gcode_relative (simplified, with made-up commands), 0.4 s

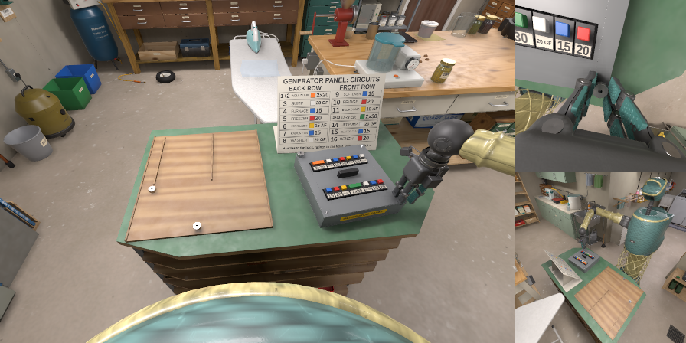R 558 -472 971, 0 0 -100, 8 -100 0, 23. Base. Head -1 48. Camera 129 -2 1567, 67 -1 -74, -2 -100 0

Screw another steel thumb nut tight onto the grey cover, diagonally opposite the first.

G91 G1 X0.3 Y0.0 Z-0.3 A0.1 B0.2 C-43.9 S11.9
